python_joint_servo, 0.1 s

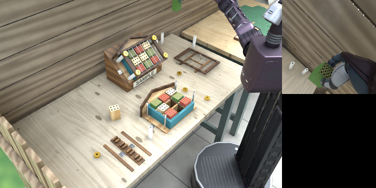R joints 146 82 -115 52 71 -81 7, 371 -684 337, 0 0 -100, 73 -68 0, 34, tips 12 15 104, 20 62 105, 5 62 105, -8 34 48, -18 34 44. Torso joints 663. Base. Camera 636 1008 1076, -1 -74 -67, -100 2 0
arm.servo_j([2.550, 1.439, -2.013, 0.910, 1.238, -1.413, 0.115])
arm.gripper.move(0.034)
arm.move_thumb(0.012, 0.015, 0.104)
arm.move_index(0.020, 0.062, 0.105)
arm.move_middle(0.005, 0.062, 0.105)
arm.move_ring(-0.008, 0.034, 0.048)
arm.move_little(-0.018, 0.034, 0.044)
torso.move(0.663)
base.move(0.000, 0.000, 0.000)

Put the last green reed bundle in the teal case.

arm.servo_j([2.731, 1.369, -2.290, 1.036, 1.315, -1.420, 0.299])
arm.gripper.move(0.019)
arm.move_thumb(0.014, 0.034, 0.100)
arm.move_index(0.019, 0.052, 0.103)
arm.move_middle(0.004, 0.052, 0.102)
